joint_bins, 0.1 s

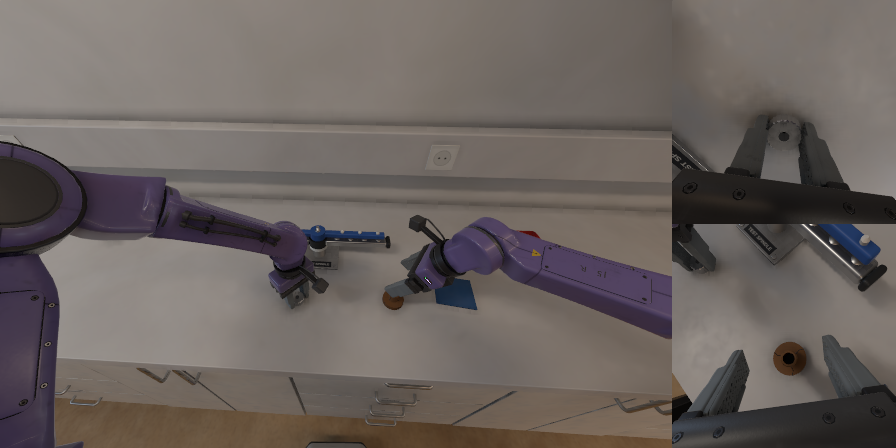R joints 107 69 76 128 76 65 -15, 463 -146 107, 30 44 -85, 83 -56 0, 80. L joints 134 13 33 107 -33 -53 110, 463 105 15, 0 0 -100, -68 73 0, 35. Torso joints 750. Base. Camera 133 1 573, 74 1 -67, 1 -100 0

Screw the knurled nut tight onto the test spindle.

128 128 128 128 128 128 128 216 134 131 130 129 134 121 136 0 128 128 128 128
